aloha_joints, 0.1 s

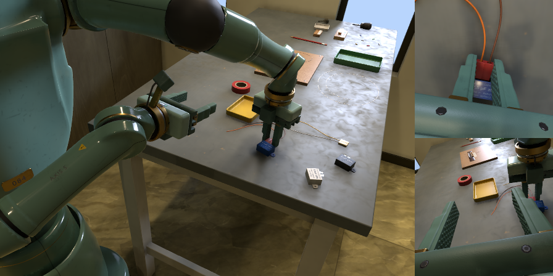R joints 56 -9 -73 90 -129 34 -25, 348 317 969, -4 98 -17, 100 4 -1, 66. L joints 107 -3 120 92 64 70 -22, 451 498 816, 0 1 -100, 99 -13 0, 19. Torso joints 266. Camera 728 -144 1322, -48 64 -60, 78 62 3
[1.870, -0.059, 2.096, 1.601, 1.121, 1.230, -0.379, 0.17, 0.969, -0.162, -1.272, 1.569, -2.251, 0.594, -0.437, 0.60, 0.266]

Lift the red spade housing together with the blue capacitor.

[1.896, -0.067, 2.083, 1.616, 1.095, 1.247, -0.383, 0.00, 0.969, -0.161, -1.272, 1.571, -2.252, 0.595, -0.436, 0.60, 0.266]
